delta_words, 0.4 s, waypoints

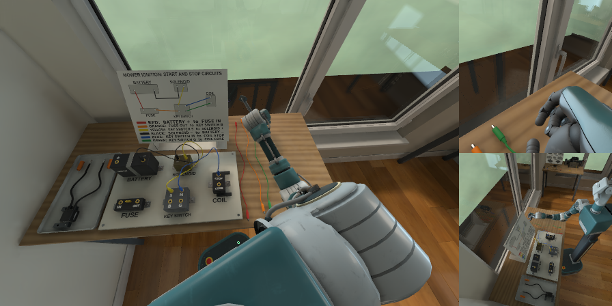R 135 586 578, -20 87 46, 84 -9 53, 9, tips 17 30 106, 18 65 108, 7 43 74, -10 40 66, -21 39 59. Base. Head -29 57. Camera 645, 0 84 54, 100 0 0

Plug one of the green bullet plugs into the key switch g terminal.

R left 5 down 17 away 18 tipnear 6 cw 6 tipleft 6 open 1t500500500i500499499m500500500r499500500l500500500 B500500500 E501500
